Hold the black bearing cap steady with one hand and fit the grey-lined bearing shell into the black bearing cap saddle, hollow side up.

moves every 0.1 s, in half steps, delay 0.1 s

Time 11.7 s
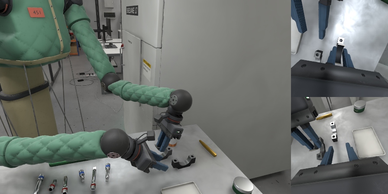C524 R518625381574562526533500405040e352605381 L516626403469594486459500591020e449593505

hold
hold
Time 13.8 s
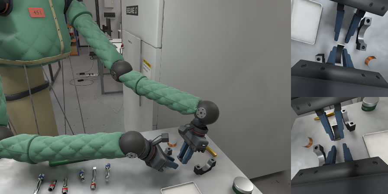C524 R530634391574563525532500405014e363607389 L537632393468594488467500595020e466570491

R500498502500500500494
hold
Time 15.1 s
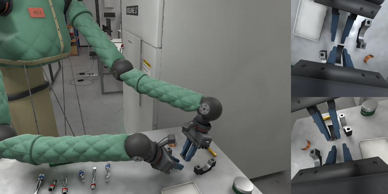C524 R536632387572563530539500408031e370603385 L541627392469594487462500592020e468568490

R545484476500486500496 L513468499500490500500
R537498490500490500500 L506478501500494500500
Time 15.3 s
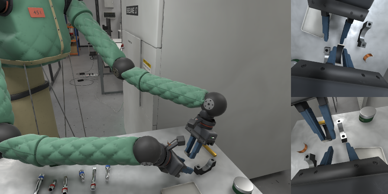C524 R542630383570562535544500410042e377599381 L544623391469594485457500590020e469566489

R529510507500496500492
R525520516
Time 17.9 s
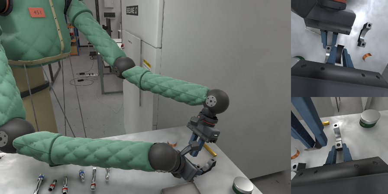C524 R550634383568563538549500413020e387596384 L545621391470594484454500589020e470565489

R454496501500486500500 L505500489500482500500
R452496501500484500500 L505508487500482498500
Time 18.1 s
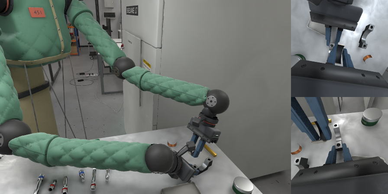C524 R546634383566562541553500415020e385596382 L546621390471594482448500586020e469565489

R465496500500488500500 L504520493500486498500
R485496501500494500500 L500532500
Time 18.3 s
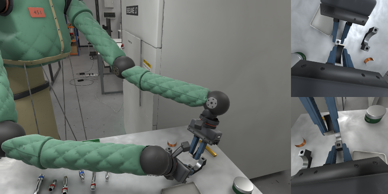C524 R541634383564562545558500418020e381597380 L546623388472594481443500582020e469564487

R497496503 L499536504498498500500
L497536505498498500500
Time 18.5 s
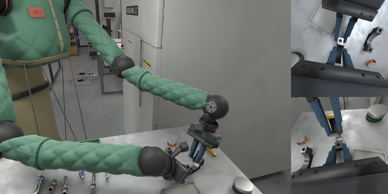C524 R541634383563563546559500419020e380596379 L547627388473594480442500581020e469563487

L495526505
hold
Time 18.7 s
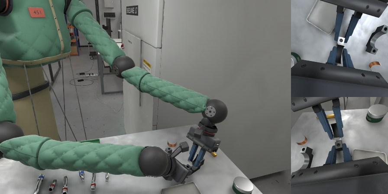C524 R541634383563563546559500419020e380596379 L547632388473594480441500581020e469563486

hold
hold
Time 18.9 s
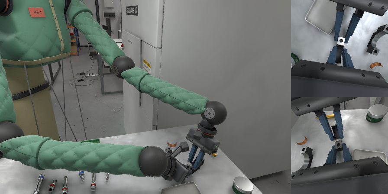C524 R541634383563563546559500419020e380596379 L547632388473594480441501581020e469563486

hold
L499504504
L501512504
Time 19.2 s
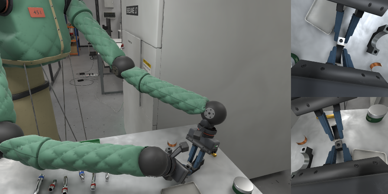C524 R541634383563563546559500419020e380596379 L547632388473594480441501581020e469563486

L499512504
L497508505500502500500
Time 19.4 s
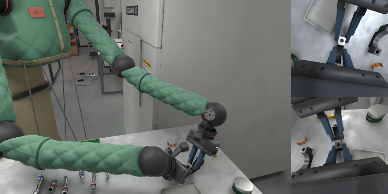C524 R541634383563563546559500419020e380596379 L547634388473594480441500581020e469562485

hold
L495496505500500500500
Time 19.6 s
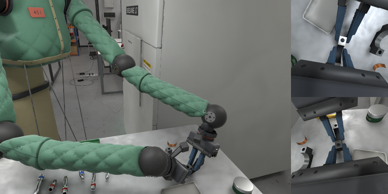C524 R541634383563563546559500419020e380596379 L547636387473594480442500581020e470560485

hold
hold
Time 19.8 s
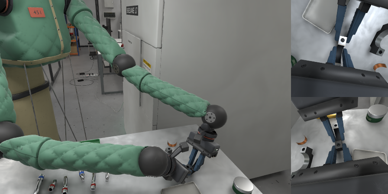C524 R541634383563563546559500419020e380596379 L547636387473594480442500581020e470560484

L494496507500500500516
hold
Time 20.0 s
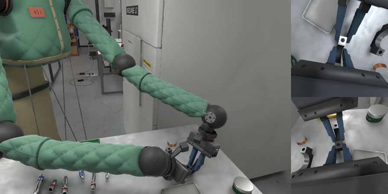C524 R541634383563563546559500419020e380596379 L547636387473594480442500581020e470560484

hold
hold
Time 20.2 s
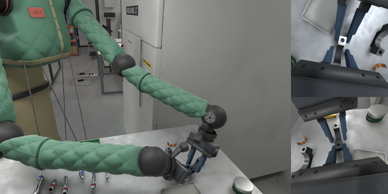C524 R541634383563563546559500419020e380596379 L547636388472594480442500581036e470560484

R498496501500500500516 L497482505
L497460503
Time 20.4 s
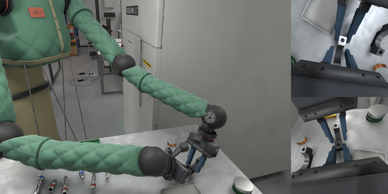C524 R541634383563563546559500419020e380596379 L547636388472594480442500581036e470560484

L491444502500500500506
L484436500e509486498
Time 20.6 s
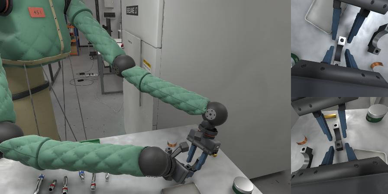C524 R541634383563563546559500419036e380596379 L547631387473594480442500581042e470561485

R496484501 L470432495500500500506
R494464499 L453430491
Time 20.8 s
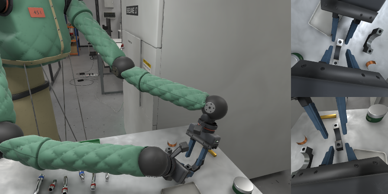C524 R540634383563563546559500419036e380597379 L545625387473594481442500581048e469564487

R485446492500500500506e504490491 L449438490
R477436486 L457452492
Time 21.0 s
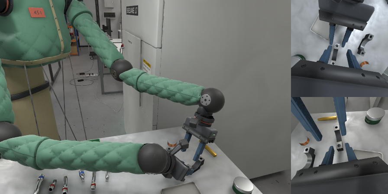C524 R540629382563563546559500419036e379596378 L540618386473594480441500581048e466568488

R462436477500500500511 L471466493
R451436466 L486486499
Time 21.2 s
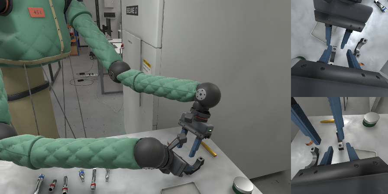C524 R537622380563563546559500419047e377595376 L536613385473594480441500581048e464570489

R450444468500500500503 L496494501500500502503
R459456472 L499496504
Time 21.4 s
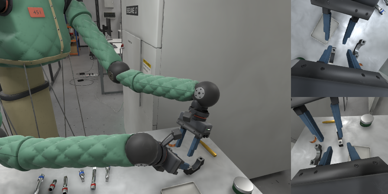C524 R531616376563563545558500419050e372594371 L535612384473594481441500581048e463571488

R473472483 L499496504498500500500
R488486497
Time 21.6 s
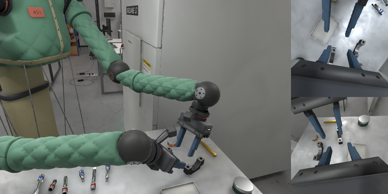C524 R527612373563563545558500419050e368593368 L535612384472594480441500581051e463571488

hold
L499496504
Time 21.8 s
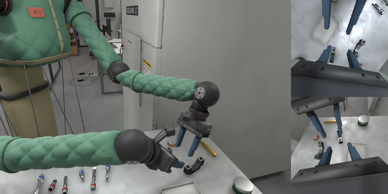C524 R526611373563563546558500419050e367593367 L535612384473594480441500581051e463571489

hold
R498496501
hold
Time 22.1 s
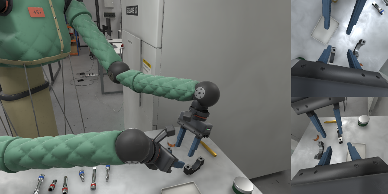C524 R527611373563563546558500419050e367593367 L535612384473594480441500581051e463571488

hold
L497496503
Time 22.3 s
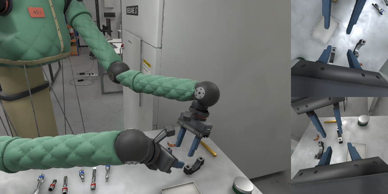C524 R526611372563563546559500419050e367593367 L535612384473594480441500581051e463571489

hold
R500496502
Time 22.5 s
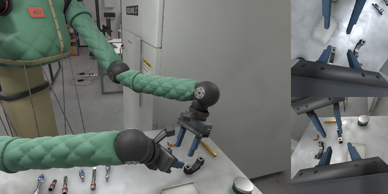C524 R526611372563563546559500419050e367593367 L535612384473594480441500581051e463571489

hold
hold
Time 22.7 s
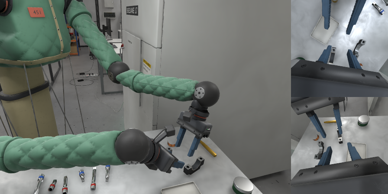C524 R526611372563563546559500419050e367593367 L535612384473594480441500581051e463571489

hold
hold
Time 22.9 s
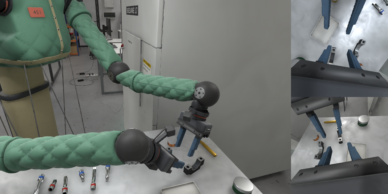C524 R526611372563563546559500419050e367593367 L535612384473594480441500581051e463571489

done
